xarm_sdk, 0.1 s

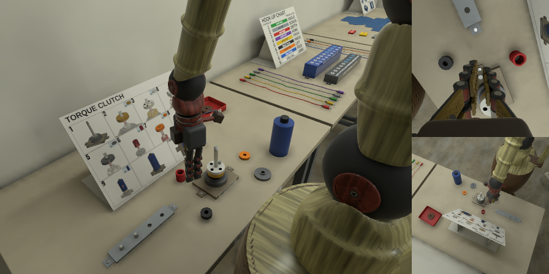R 426 -41 104, 1 1 -100, 93 -36 0, 8. Base. Camera 31 339 638, 53 -60 -60, -76 -65 -2
arm.set_servo_cartesian([426.4, -40.7, 104.3, 179.8, -0.8, 68.7])
arm.set_gripper_position(53)
base.move(0.0, 0.0, 0.0)

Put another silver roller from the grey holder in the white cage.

arm.set_servo_cartesian([419.8, -89.9, 108.5, 179.7, 0.0, 68.6])
arm.set_gripper_position(3)
base.move(0.2, -0.2, 0.0)
